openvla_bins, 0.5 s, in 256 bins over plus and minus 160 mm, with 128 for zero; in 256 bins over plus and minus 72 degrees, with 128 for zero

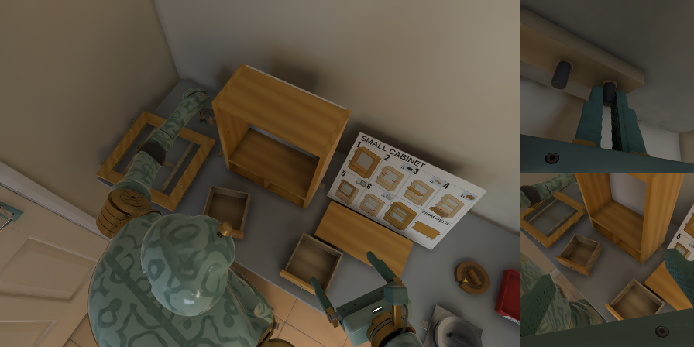R 160 187 606, -29 -45 85, 92 -38 11, 110. L -231 -310 1404, 7 -16 98, -99 -12 5, 10. Base. Camera 1181, -1 -42 -91

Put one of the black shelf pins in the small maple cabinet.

128 128 128 128 128 128 255 128 125 122 128 128 128 1 128 128 128
